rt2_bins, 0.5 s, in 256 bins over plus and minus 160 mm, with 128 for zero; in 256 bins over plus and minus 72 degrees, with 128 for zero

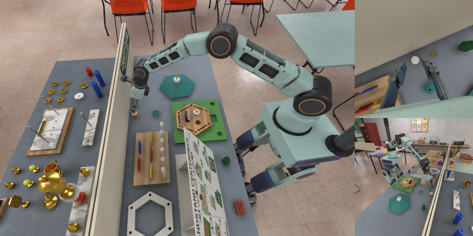R 697 -307 862, 33 -6 -94, -21 -98 -1, 47. Base. Camera 539 366 1659, -6 -57 -82, -99 14 -2

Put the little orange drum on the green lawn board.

0 135 127 115 128 129 126 167 128 128 128
